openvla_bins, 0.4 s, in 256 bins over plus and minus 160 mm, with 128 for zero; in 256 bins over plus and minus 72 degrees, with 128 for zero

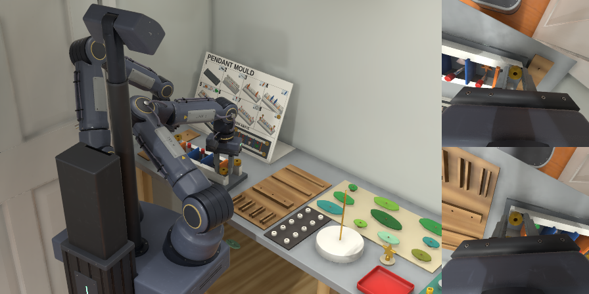R 10 74 2127, 0 86 52, -95 -16 26, 35. L -203 -11 2270, 0 86 52, -90 -23 38, 27. Camera 1236, 0 -85 -52

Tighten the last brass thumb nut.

128 128 128 128 127 127 98 128 128 128 128 127 127 98
